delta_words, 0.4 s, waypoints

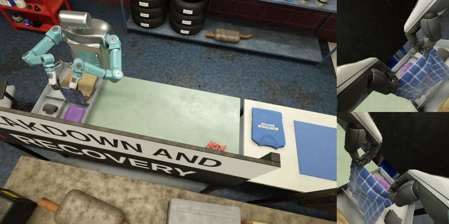R -769 1293 870, 7 100 0, -1 0 -100, 0, tips 16 46 121, 22 55 125, 5 54 124. L -637 1292 847, -7 100 2, 33 1 94, 0, tips 18 -41 124, 21 -54 124, 4 -52 124. Base. Camera 1585, 4 89 46, 100 -5 0

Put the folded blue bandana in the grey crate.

R left 19 down 94 near 55 tipnear 1t503524487i497479490m500491496 L left 20 down 94 near 56 tipnear 1t502467482i499520490m501508496 B500500500
